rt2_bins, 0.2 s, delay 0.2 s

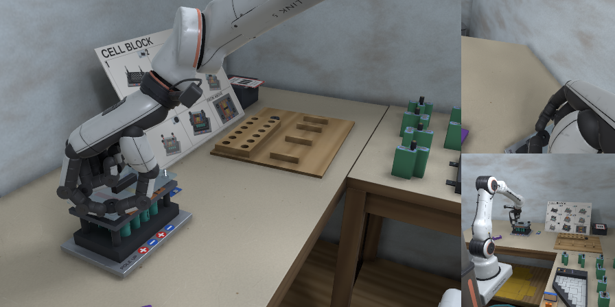R 633 146 97, -5 11 -99, 75 66 4, 4, tips 27 48 154, 26 81 156, 9 64 89, -14 61 79, -31 60 72. Base. Camera 173 497 469, 51 -74 -44, -83 -56 0

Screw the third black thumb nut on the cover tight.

0 128 128 128 128 128 128 240 128 126 128 127 130 128 128 128 128 128 128 128 128 128 128 128 128 128
